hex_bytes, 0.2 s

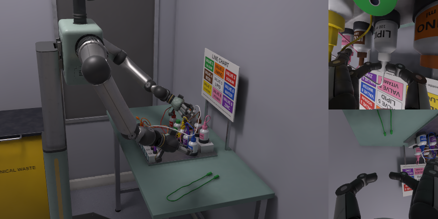R 122 765 1396, 75 47 47, -53 1 85, 24, tips 0 -22 129, 23 99 132, 0 20 131, -23 102 129. L 200 833 1947, 86 43 -27, 30 0 95, 6, tips 0 14 130, 23 -78 145, 0 -10 133, -23 -85 143. Base. Camera 993, 1 39 92, 100 -3 0

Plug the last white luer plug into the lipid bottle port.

800800800800800800CFA800800800800800800800800800800800800800800800800800800FFF8008F387480073A78A80069A8CD8007827A8800800800
